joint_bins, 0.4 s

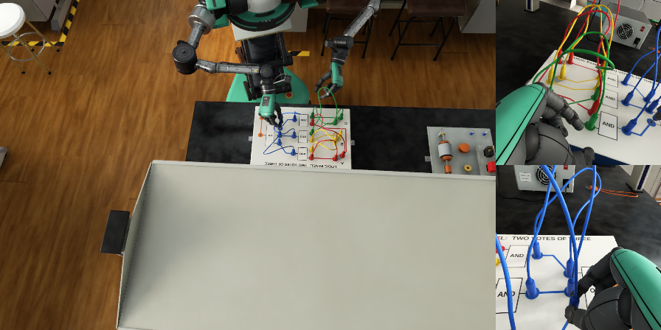R joints 102 37 -95 110 40 -80 130, 605 -52 81, 34 37 -86, 77 -64 3, 0, tips 15 36 124, 16 58 125, 7 45 63, -10 43 56, -22 42 51. L joints 82 79 -76 130 53 -35 98, 524 138 113, 17 -73 -66, -97 -24 1, 13, tips 15 -27 124, 15 -66 126, 7 -44 74, -10 -40 66, -22 -39 59. Torso joints 164. Base. Camera 1330 -231 1396, -40 1 -92, 21 98 -8

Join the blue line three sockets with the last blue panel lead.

126 128 127 127 126 129 129 0 128 128 128 128 128 128 128 128 128 128 128 128 128 128 128 128 128 128 128 128 128 128 31 128 128 128 128 128 128 128 128 128 128 128 128 128 128 128 128 128 128 128
